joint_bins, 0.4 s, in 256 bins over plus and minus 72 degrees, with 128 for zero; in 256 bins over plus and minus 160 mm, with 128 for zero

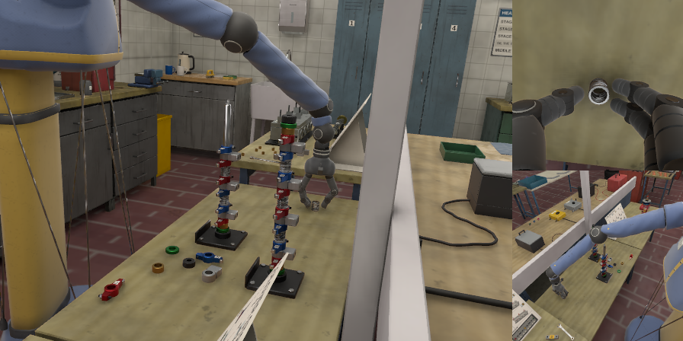R joints 72 -2 -125 37 -54 14 -30, 918 -1 31, 0 0 -100, -98 18 0, 37, tips 0 -30 176, 15 29 178, -15 29 178. Torso joints 910. Base. Camera 650 -1614 602, 2 96 -28, 100 -1 6

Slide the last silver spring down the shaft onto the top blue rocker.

128 128 128 128 128 128 128 33 128 136 128 128 119 128 128 118 128 128 128 128 128
